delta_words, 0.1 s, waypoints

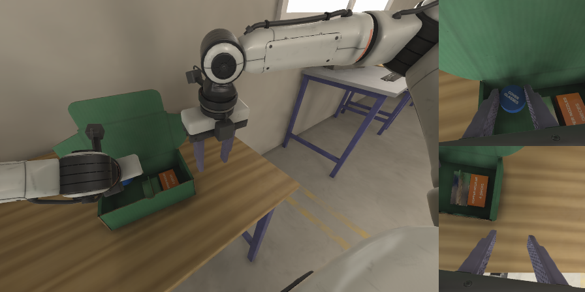R -18 308 315, -8 99 15, 88 0 47, 59. L -288 376 330, -34 71 62, 88 0 47, 48. Base. Camera 455, 0 63 78, 100 0 0

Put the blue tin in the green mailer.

R right 0 tipaway 0 L down 47 away 2 tipaway 0 close 9 B500500500
